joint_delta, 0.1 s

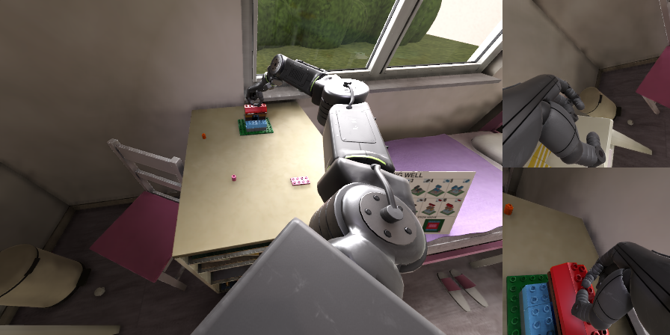R joints 98 65 -102 47 120 -54 -35, 599 -563 928, 8 5 -100, 98 15 8, 1, tips 15 28 91, 16 45 92, 6 37 56, -8 35 50, -18 34 45. L joints -46 101 56 112 78 -67 41, 502 377 987, 0 -1 -100, -100 -10 1, 22, tips 14 -16 90, 13 -63 92, 5 -37 63, -8 -34 55, -18 -33 50. Torso joints 624. Base. Head -45 48. Camera 109 -56 1293, 47 -48 -74, -71 -71 0

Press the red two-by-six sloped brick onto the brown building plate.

R496498502493504499494499t500503499i500497498m500500500r500500500l500500500 L500500500500500500500501t501500500i500500500m500500499r500500500l499500499 E500500
